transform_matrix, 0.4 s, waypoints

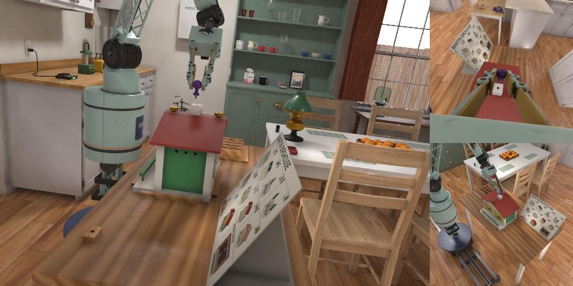R 464 -486 360, 1 -74 -67, -100 -1 -1, 30. Base. Camera 597 -1664 496, -4 96 -28, 99 8 11
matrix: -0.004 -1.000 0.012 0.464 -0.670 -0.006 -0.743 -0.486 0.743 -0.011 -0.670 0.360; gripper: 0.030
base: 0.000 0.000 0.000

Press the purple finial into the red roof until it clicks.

matrix: 0.034 -0.998 0.054 0.469 -0.678 -0.063 -0.733 -0.468 0.735 -0.011 -0.678 0.349; gripper: 0.000
